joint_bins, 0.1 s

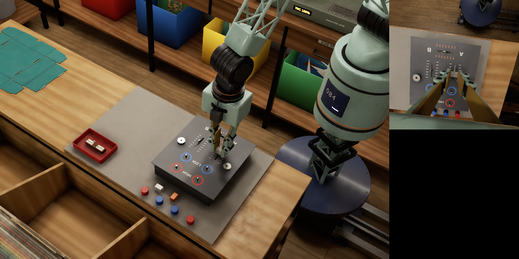R joints -7 37 113 0 30 -19, 727 79 108, 0 0 -100, -43 90 0, 23. Torso joints 166. Base. Camera 1253 761 1154, -35 -56 -75, -87 49 4

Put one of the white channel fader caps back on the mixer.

128 129 128 128 127 128 0 128 128 128 128
